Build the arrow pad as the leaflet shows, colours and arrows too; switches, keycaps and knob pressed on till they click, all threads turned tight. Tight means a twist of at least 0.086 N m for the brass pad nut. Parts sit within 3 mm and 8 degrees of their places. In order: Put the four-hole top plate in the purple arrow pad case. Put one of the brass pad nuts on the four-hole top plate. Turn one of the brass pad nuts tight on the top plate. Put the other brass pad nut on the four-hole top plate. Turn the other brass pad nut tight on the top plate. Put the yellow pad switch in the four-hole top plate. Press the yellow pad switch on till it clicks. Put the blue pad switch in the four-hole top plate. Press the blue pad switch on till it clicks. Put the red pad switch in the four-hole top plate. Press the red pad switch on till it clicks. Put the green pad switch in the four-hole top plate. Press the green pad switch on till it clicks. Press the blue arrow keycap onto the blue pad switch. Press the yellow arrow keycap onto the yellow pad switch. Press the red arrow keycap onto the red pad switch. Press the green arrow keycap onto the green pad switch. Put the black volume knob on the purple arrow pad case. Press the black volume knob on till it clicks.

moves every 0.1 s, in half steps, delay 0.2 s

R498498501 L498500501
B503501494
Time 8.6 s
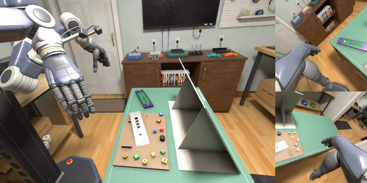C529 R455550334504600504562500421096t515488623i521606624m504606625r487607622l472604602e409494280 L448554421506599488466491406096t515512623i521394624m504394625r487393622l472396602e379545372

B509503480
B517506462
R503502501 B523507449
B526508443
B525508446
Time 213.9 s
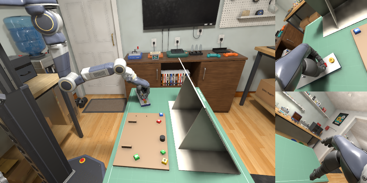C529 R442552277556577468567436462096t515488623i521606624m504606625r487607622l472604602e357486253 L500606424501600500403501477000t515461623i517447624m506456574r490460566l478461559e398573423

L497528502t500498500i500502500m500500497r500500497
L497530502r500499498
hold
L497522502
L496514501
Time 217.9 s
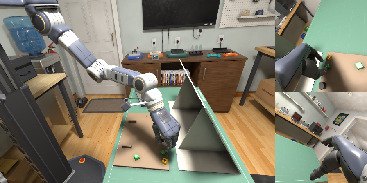C529 R442553277556577468567436462096t515488623i521606624m504606625r487607622l472604602e357486253 L515603334500600500444500583011t515471624i515435626m506456575r490459566l479461559e446555411

L498526501
L499516503
hold
hold
hold
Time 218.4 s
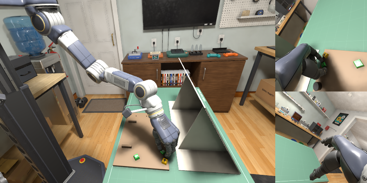C529 R442553277556577468567436462096t515488623i521606624m504606625r487607622l472604602e357486253 L515609334500600500444500583011t515471624i515435626m506456575r490459566l479461559e445555410

Li500500499
Lt500494500i501507500
Li501506500
hold
Lt500495500i500505500
Lt500496498i500506498m500500499
Lt500493498i501509497m500500497r500500497l500500497
hold
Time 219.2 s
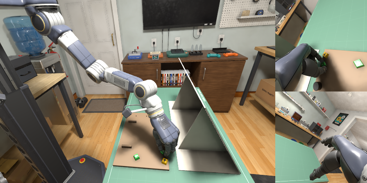C529 R442553277556577468567436462096t515488623i521606624m504606625r487607622l472604602e357486253 L514609334500600500444500583003t515466625i516440627m506456574r490459566l479461559e445555410

Lt501491498i501509498m500500497r500500497
L498496501i501508498m500500497r500500497l501500498
L498492501m500500497l501499498
L498482504
L498466508500498500500m500500497r500499497l500500498
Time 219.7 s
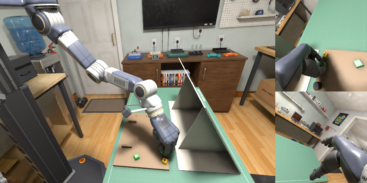C529 R442553277556577468567436462096t515488623i521606624m504606625r487607622l472604602e357486253 L514609334500600500444500583002t515466625i516441626m506456570r490459561l479460556e445555410

L496462527500490500500
L490466554500482500500m500500497l500499498
L485478586500472500500
L480490611500464500500m500500498r499499499l500499499
L477498625498458501500e427542548
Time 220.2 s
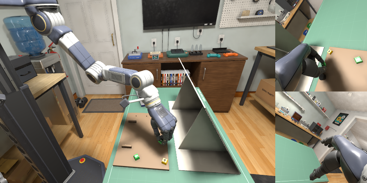C529 R442553277556577469567436462096t515488623i521606624m504606625r487607622l472604602e357486253 L513601342500600500436500577002t515466625i516441626m506456566r490459558l479459553e442558415

L478500630500456500500
L479502629501456502500
L479502629501458502500
L480500630501458502500
L479500631503456501500
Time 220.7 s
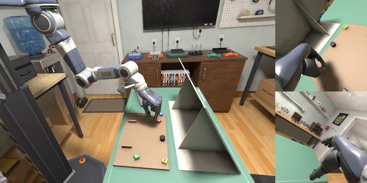C529 R442552277556577468567436462096t515488623i521606624m504606625r487607622l472604602e357486253 L508600376500600499411501546002t515466625i516441626m507456565r490458557l478459552e421569426

L478502630503456501500
L478502630500456500500
L479502629500458500500
L480502626501458502500
L482506610501464502500
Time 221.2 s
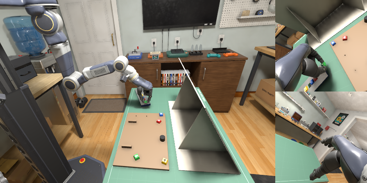C529 R442552277556577468567436462096t515488623i521606624m504606625r487607622l472604602e357486253 L502600411501600499400501506002t515466625i516441626m507456565r490458557l478459552e403573425

L486514584501472502500
L490520554503482501500
L495520525502492499500
L497512507
L498504501
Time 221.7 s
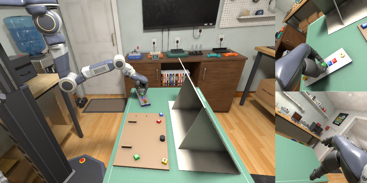C529 R442553278556577468567436462096t515488623i521606624m504606625r487607622l472604602e357486253 L498604434500600500402500480002t515466625i516441626m507456565r490458557l478459552e398573423

hold
hold
L500502500500498500500
L500506500500496500500
L500506500500496500500
L498506501
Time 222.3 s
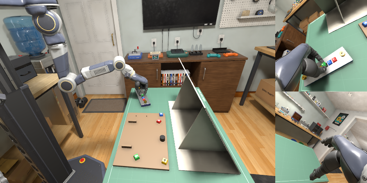C529 R442553277556577468567436462096t515488623i521606624m504606625r487607622l472604602e357486253 L498605434500600500402500480002t515466625i516441626m507456565r490458557l478459552e397573422

L498504501
L498504501
hold
L498502501
hold
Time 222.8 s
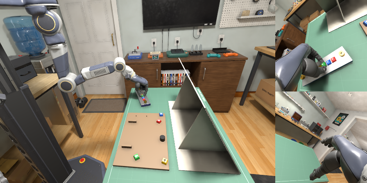C529 R442553277556577468567436462096t515488623i521606624m504606625r487607622l472604602e357486253 L498607434500600500402500478002t515466625i516441626m507456565r490458557l478459552e397573422

hold
Lt501496499i501504499
Lt500500499i500501500
Lt500501500i500498500
Lt500502500i500497500
Lt500503500i499495500
Lt500504500i499494500m500500502r500500502l500500502
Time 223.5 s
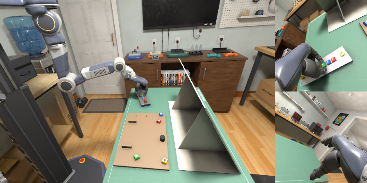C529 R442553277556577468567436462096t515488623i521606624m504606625r487607622l472604602e357486253 L498607434501600500402501478005t515468625i516441626m507456565r490458557l478459552e397573422

Lt500504500i499494500m500499504r500500503l500500503
Lm500500504r500501504l500500503
Li499497500m500500504r500500504l501502503
Lr500500502l501502503
L498498501m500500502r500500502l501501503
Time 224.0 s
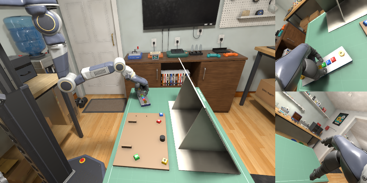C529 R442553277556577468567436462096t515488623i521606624m504606625r487607622l472604602e357486253 L498607433500600500402500478011t515471624i515435625m507456569r490459561l478459555e397573422

L498492501m500500502r500500502
L498484501t501497499i501503499m500501504r500501503l500500502
L499480503t501491498i501508498m500501501r500501501l501500500
L499484503t500499500i500501500m499500502r500501501l500500501
Lt500496499i500503499m499500500l500500499
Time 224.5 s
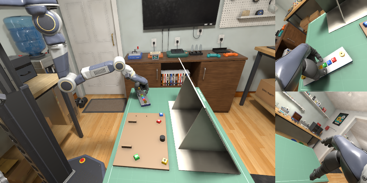C529 R442553277556577468567436462096t515488623i521606624m504606625r487607622l472604602e357486253 L498605433500600500402500478010t515471624i515436625m507457573r490459565l479461559e397573422

Lt500491498i501509498m500500497r500500497l500500498
Lt500502501i500498501m500500501r500500501l501500500
hold
L498500501t500501502i500499502r500500502l500500502
hold
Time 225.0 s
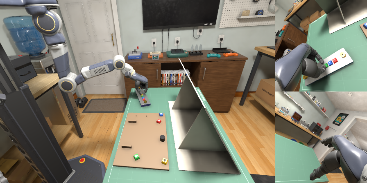C529 R442552277556577468567436462096t515488623i521606624m504606625r487607622l472604602e357486253 L498604434500600500402500478002t515465623i516440625m506457573r490460565l479461559e398573423

L498502501t500494500i500506500
L498504501t500495499i500505499m500500499
L498506501t501489496i502511496m500500497r500500498l501500498
L498506501t499500500i500501500m500499500r501500500l501500500
L498506501m500500501r500500501
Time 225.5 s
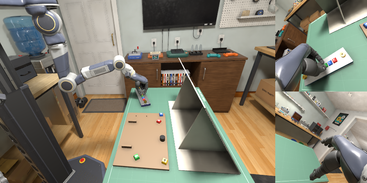C529 R442553277556577468567436462096t515488623i521606624m504606625r487607622l472604602e357486253 L498604434500600500402500478000t515461624i516444625m506457574r490460566l478461560e397573423

L498510501t499503501r500500501l500500501
L498514501
L498516501
L498522501
L497526502t501500500i500499500
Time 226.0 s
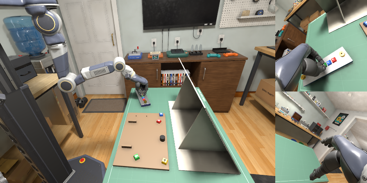C529 R442552277556577468567436462096t515488623i521606624m504606625r487607622l472604602e357486253 L498606434501600500402501478000t515462624i516445626m506456574r490460566l479461560e397573422

L497528502
hold
L498522501i500503499
L497514502t501494499i501507498m500500499r500500499l500500499
L497502502t501492498i501508498m500500497r500500497l500500497
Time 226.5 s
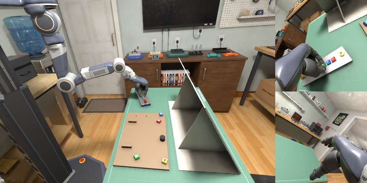C529 R441553277556577469567436462096t515488623i521606624m504606625r487607622l472604602e357486253 L498607434502600500402502478000t514464624i516443626m506456574r490460566l479461560e397573422

L497488502
L497478502i501508497m500500497r500500497l501500497
L497474502i501507498m500500497r500500497l501499498
L498480501t500504501i499495501m500500502r500500502l500500502
L498490501m500500502r500500502l500500504
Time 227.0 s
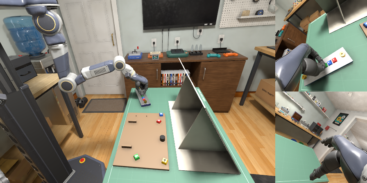C529 R442553277556577468567436462096t515488623i521606624m504606625r487607622l472604602e357486253 L498604434500600500402500478000t515458623i517449624m506456571r490460563l479461556e397573423

Ll500501503
Lm500500502r500500502
hold
L499498498500502500500t500510500i499490500
L501492494500506500500m500500501
L508488483500520500500
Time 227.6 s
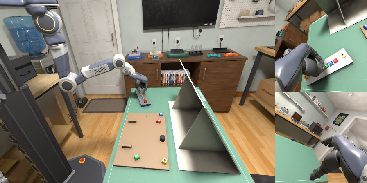C529 R442552277556577468567436462096t515488623i521606624m504606625r487607622l472604602e357486253 L498602434500600500402500478000t515462624i516444625m506456574r490460565l479461559e398573423

L517488465500540500500
L526492449500560500500
L531496439500574500500
L534498435500580500500e561490531
L534498432498582501500e570484538
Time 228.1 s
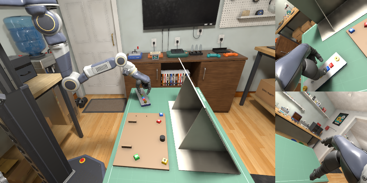C529 R442552277556577468567436462096t515488623i521606624m504606625r487607622l472604602e357486253 L502600426500600500400500507011t515472624i515435625m506456575r490460566l479461559e403573425

L533498433498582501500
L533498430499582498500
L534500432499580498500
L535500429498580501500
L533500433498578501500
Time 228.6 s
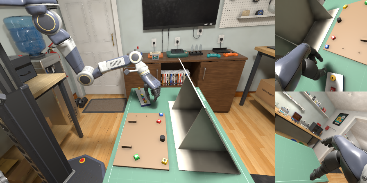C529 R442552278556577468567436462096t515488623i521606624m504606625r487607622l472604602e357486253 L512600407500600501433499574012t515472624i515435625m506456575r490460566l479461559e423568433

L528500441497570499500
L521502455499554498500
L511504473499532498500
L504504488500516500500
hold
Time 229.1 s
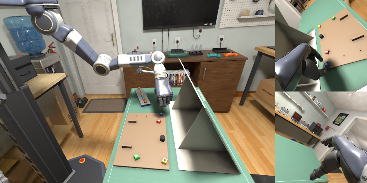C529 R442553277556577468567436462096t515488623i521606624m504606625r487607622l472604602e357486253 L520601391500600500493500600012t515472624i515435625m506456575r490460566l479461559e448553432

hold
hold
hold
L498508501
L497520499
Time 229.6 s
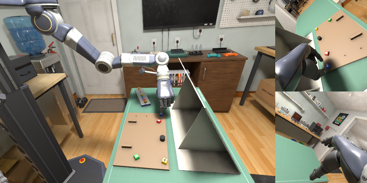C529 R442552278556577468567436462096t515488623i521606624m504606625r487607622l472604602e357486253 L521601389500600501500499600012t515472624i515435625m506456575r490460566l479461559e451551431

L497528499
L497530499
L497524499499500498500
L498516501
L498508501
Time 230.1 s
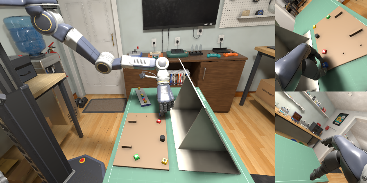C529 R442552277556577468567436462096t515488623i521606624m504606625r487607622l472604602e357486253 L521608389500600500500500600012t515472624i515435625m506456575r490460566l479461559e451551430

hold
hold
Lt500496500i500503500
hold
Li500503500
Lt500497500i500504500
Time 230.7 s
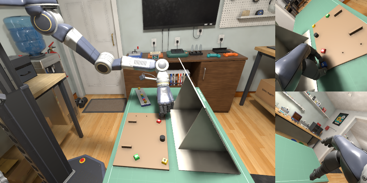C529 R442552277556577468567436462096t515488623i521606624m504606625r487607622l472604602e357486253 L521609389500600500500500600009t515470624i515436625m506456574r490460566l479461559e450551430

Lt500497500i500505500
Li501505500
Lt500497501i501507500
Lt500499500i501505499
L498502504t500494498i501509497m500500498r500500498l500499499
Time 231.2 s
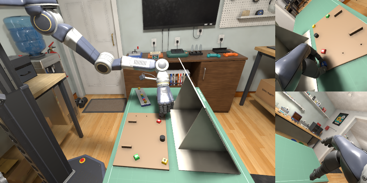C529 R442553277556577468567436462096t515488623i521606624m504606625r487607622l472604602e357486253 L521609388500600500500500600005t515467624i515437626m506456574r490460566l479461559e450551430

Lt501490496i502512495m500500497r500500497l501500497
Lm500500497l501500497
Lt502488496i502512496m500500497r500500497l501499497
L497498502m500500497r500500497l501500497
L497494502m500500497r500500497l500500498
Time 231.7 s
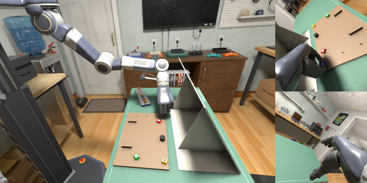C529 R442553277556577468567436462096t515488623i521606624m504606625r487607622l472604602e357486253 L521609389500600500500500600003t515466624i516440625m506456572r490460563l479461557e450551430

L498484501t501489497m500500497r500500497l500500498
L498470504
L491462515500508500500m500500497r500499498l500499498
L480466535500518500500
L468476560500528500500m500500497r499499498
